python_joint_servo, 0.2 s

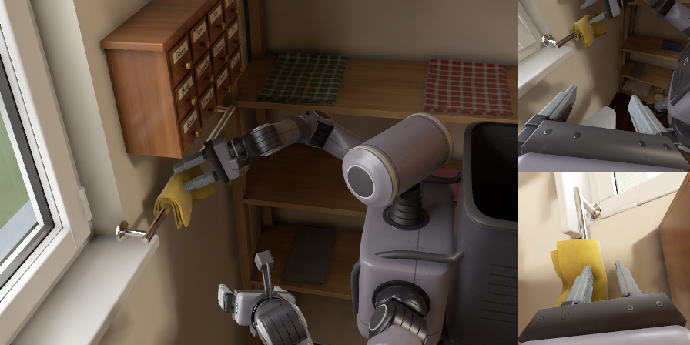R joints 112 14 -74 87 -126 65 -27, 559 43 1317, 85 43 -31, 33 2 94, 42. L joints 33 82 27 109 -49 91 -31, 317 340 1285, 48 -72 -49, -88 -40 -27, 94. Torso joints 376. Camera 44 1089 2082, 25 -79 -55, -96 -27 -6
right.servo_j([1.953, 0.250, -1.292, 1.526, -2.190, 1.140, -0.464])
right.gripper.move(0.042)
left.servo_j([0.572, 1.428, 0.477, 1.905, -0.847, 1.585, -0.540])
left.gripper.move(0.094)
torso.move(0.376)

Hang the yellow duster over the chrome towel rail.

right.servo_j([1.954, 0.259, -1.303, 1.560, -2.245, 1.129, -0.443])
left.servo_j([0.572, 1.430, 0.475, 1.905, -0.846, 1.583, -0.541])
